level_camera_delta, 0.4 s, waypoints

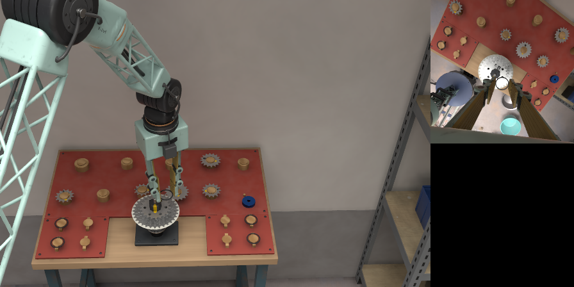R -109 1151 1132, 2 100 0, 89 -1 45, 40. Base. Camera 1343, 2 65 76, 100 -3 0

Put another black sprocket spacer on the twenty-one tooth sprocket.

R469527504500500502491
